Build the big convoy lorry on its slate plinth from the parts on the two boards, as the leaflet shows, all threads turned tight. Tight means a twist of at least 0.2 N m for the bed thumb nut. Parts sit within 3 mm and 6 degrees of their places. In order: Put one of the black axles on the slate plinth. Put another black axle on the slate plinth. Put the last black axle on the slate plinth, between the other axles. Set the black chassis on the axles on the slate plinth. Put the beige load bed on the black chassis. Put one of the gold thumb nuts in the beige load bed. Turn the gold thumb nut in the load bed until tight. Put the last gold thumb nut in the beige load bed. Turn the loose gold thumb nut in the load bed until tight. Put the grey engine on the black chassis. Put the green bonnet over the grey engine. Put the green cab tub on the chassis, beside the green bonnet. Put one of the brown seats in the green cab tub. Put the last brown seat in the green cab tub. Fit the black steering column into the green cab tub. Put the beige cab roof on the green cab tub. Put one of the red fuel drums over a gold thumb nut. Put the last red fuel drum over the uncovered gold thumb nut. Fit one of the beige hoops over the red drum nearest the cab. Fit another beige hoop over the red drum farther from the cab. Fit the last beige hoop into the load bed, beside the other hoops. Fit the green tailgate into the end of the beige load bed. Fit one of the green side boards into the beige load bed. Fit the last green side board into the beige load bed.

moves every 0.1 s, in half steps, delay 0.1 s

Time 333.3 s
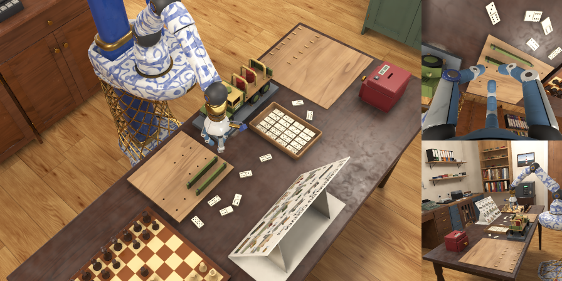C553 R484814475498600497425496434028t500478646i519511646m481511646e450706532

R476546448503528500500
R476546448503528500500
R475544446503528500500
R478544449503528500500
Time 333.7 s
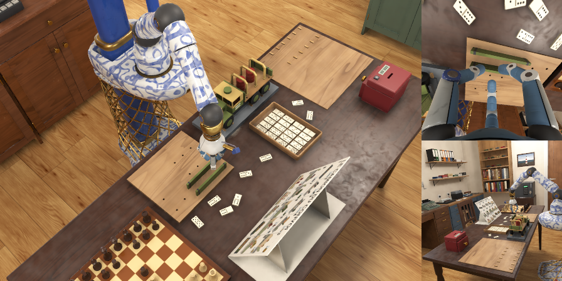C553 R479824463497600501413497451028t500478646i519511646m481511646e452716522

R479540456500526500500
R482532465500520500500
R490518479500512500500
hold
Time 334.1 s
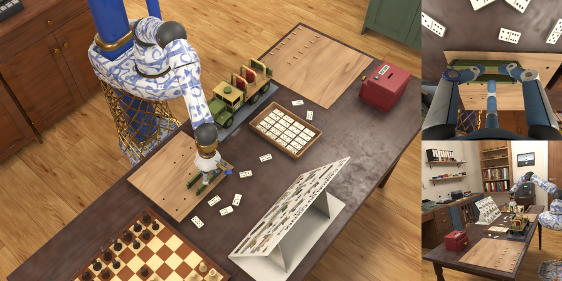C553 R475831455497600503406498467028t500478646i519511646m481511646e452724516

hold
hold
hold
hold
hold
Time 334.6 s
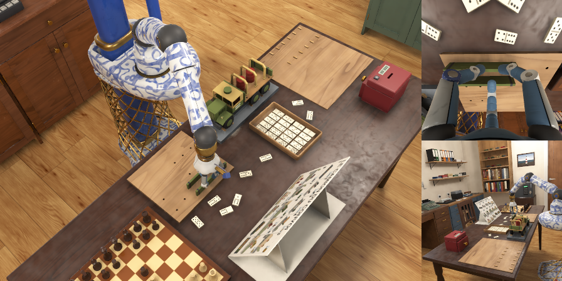C553 R475832454497600503405498468028t500478646i519511646m481511646e452724516

R500512500
R501526501500498500500
R501532501
R501528501
